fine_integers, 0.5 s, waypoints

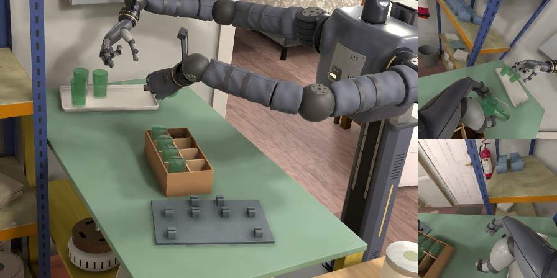R 606 -476 1009, -2 71 -70, 98 -13 -16, 63, tips 14 7 124, 24 86 126, 6 86 125, -10 40 66, -21 39 60. L 595 -213 1036, -53 -66 -53, -85 45 29, 40, tips 15 -18 124, 24 -74 125, 6 -73 125, -10 -43 56, -22 -42 51. Base. Camera 1432 1296 1771, -49 -74 -46, -85 51 9
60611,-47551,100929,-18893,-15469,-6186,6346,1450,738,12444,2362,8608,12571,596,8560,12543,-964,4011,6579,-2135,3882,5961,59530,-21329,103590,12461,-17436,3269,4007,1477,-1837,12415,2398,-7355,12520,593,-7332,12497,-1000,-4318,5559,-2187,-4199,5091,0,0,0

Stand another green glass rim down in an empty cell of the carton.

60560,-53422,98728,-19777,-19429,-3790,6359,1463,687,12445,2361,8562,12568,591,8616,12540,-975,4001,6498,-2095,3918,5969,58051,-20841,102753,11378,-21637,2505,2554,1683,-3833,12020,2274,-6279,12316,587,-6409,12224,-1031,-4262,5569,-2148,-4203,5106,-1,0,4
